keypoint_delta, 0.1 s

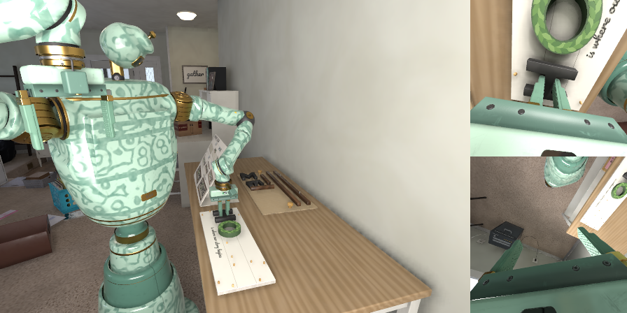R -295 89 435, 0 100 -1, 59 0 81, 110. L -50 516 891, 0 100 1, -97 0 -25, 17. Base. Camera 548, 0 29 96, 100 1 0

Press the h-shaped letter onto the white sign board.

R501500500500500500500501500 L500511500516501504484501496 B500500500
